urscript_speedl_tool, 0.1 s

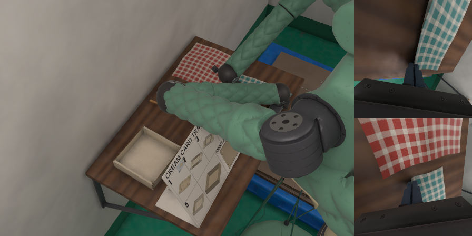R 251 1515 1277, 20 91 37, 44 -42 79, 2. L 449 1514 1166, 21 91 37, 44 -42 79, 2. Base. Camera 1534, 0 81 59, 100 1 0

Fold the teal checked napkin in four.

speedl(in_tool([0.002, -0.002, -0.001, 0.00, 0.00, 0.00]), a=5) # right
rq_move(246) # right
speedl(in_tool([0.002, -0.002, -0.002, 0.00, 0.00, 0.00]), a=5) # left
rq_move(246) # left
set_base([0.000, 0.000, 0.00])
